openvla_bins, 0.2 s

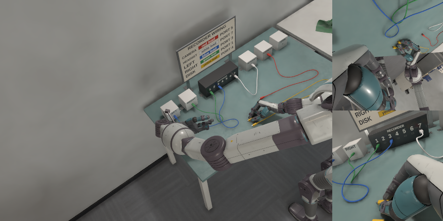R 517 44 1807, -60 69 42, -37 -70 61, 0, tips 25 46 153, 25 70 155, 9 54 82. L 227 50 1618, 82 -37 -45, -58 -44 -69, 11, tips 21 -36 153, 23 -80 155, 9 -54 93. Base. Camera 1560, -19 -59 -79

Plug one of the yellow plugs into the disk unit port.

126 122 121 126 130 129 0 128 128 128 128 128 128 128 128 126 128 128 128 128 128 128 23 128 128 128 128 128 128 128 128 128 128 128 128
